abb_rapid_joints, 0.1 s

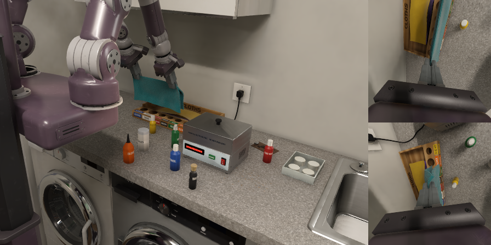R joints -16 29 15 103 -52 10 -24, 535 -84 228, 45 -1 -90, -90 0 -45, 4. L joints -12 12 46 84 -24 12 124, 535 109 228, 44 0 -90, -90 1 -44, 5. Torso joints 902. Base. Camera -423 -793 579, 76 51 -40, 57 -82 5
T_ROB_R: MoveAbsJ [-16.4,29.4,15.4,103.4,-52.1,10.1,-23.6], vmax, fine, tool0;
T_ROB_R: g_MoveTo 4.5;
T_ROB_L: MoveAbsJ [-11.8,12.1,46.2,84.4,-24.0,12.2,123.7], vmax, fine, tool0;
T_ROB_L: g_MoveTo 4.5;
Set_torso [901.7];
Set_base [0.0,0.0,0.0];

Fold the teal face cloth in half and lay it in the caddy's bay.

T_ROB_R: MoveAbsJ [-16.6,28.6,16.3,103.2,-53.1,10.4,-22.4], vmax, fine, tool0;
T_ROB_R: g_MoveTo 0.0;
T_ROB_L: MoveAbsJ [-11.7,11.3,47.1,84.2,-25.3,12.2,124.8], vmax, fine, tool0;
T_ROB_L: g_MoveTo 0.0;
Set_base [0.2,-0.2,0.0];
